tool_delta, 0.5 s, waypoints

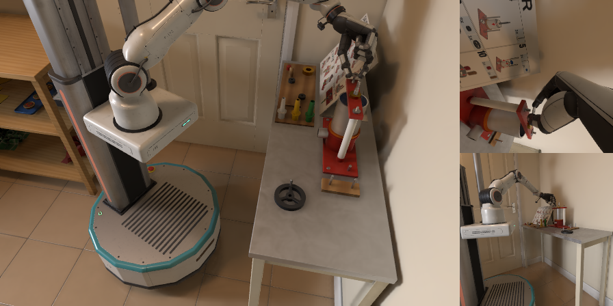R 419 594 955, -10 64 -76, 98 -5 -17, 8, tips 22 45 176, 23 84 178, 10 64 90, -15 61 80, -31 59 73. Base. Camera 1594, -1 71 70, 100 1 0

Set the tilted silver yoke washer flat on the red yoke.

R504499503500500500492t500505499i501496499m499499504r500499503l501499503
